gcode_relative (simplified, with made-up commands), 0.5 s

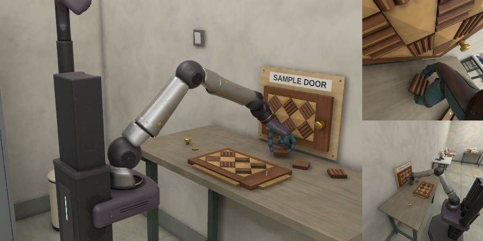R 703 -158 828, 1 -1 -100, 66 -75 1, 51, tips 15 14 124, 23 80 125, 7 80 125, -10 40 62, -21 40 56. Base. Camera -620 -1150 1377, 61 75 -26, 78 -63 0

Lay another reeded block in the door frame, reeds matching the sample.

G91 G1 X-68.0 Y6.6 Z29.6 A0.0 B-0.1 C0.8 S36.1
M100 (thumb) -0.2 -3.2 0.6
M100 (index) 0.8 1.4 0.9
M100 (middle) -0.2 0.8 0.7
M100 (ring) 0.1 0.4 -2.8
M100 (little) -0.8 1.2 -3.7
